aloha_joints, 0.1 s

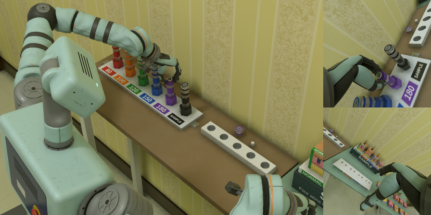R joints 129 134 -83 118 139 -107 47, 317 -471 329, 0 0 -100, 100 0 0, 81, tips 13 -10 103, 18 89 104, 3 90 105. L joints 96 84 -93 113 84 -52 63, 538 268 109, 0 0 -100, -97 23 0, 21, tips 13 -22 104, 20 -56 105, 5 -54 105. Torso joints 224. Base. Camera -212 -875 1237, 39 63 -67, 82 -57 -5
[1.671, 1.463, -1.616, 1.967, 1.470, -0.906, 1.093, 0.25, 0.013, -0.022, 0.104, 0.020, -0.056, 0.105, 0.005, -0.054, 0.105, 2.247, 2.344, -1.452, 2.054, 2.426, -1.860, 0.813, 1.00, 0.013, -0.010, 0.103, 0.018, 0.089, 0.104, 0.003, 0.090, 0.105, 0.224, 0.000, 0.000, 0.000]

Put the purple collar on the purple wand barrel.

[1.672, 1.461, -1.617, 1.970, 1.460, -0.919, 1.122, 0.22, 0.013, -0.021, 0.104, 0.020, -0.055, 0.105, 0.005, -0.053, 0.105, 2.247, 2.344, -1.453, 2.053, 2.426, -1.860, 0.813, 1.00, 0.013, -0.010, 0.103, 0.018, 0.089, 0.104, 0.003, 0.090, 0.105, 0.224, 0.000, 0.000, 0.000]
